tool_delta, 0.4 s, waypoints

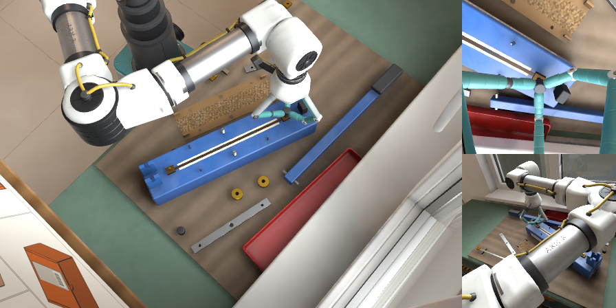R 80 1061 500, 0 100 0, 90 0 43, 12, tips 0 -11 166, 12 7 167, -10 6 166. Base. Camera 1136, -4 93 36, 100 5 0

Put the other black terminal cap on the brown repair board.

R508513483500500508488t500510495i486492492m514492491 B500500500
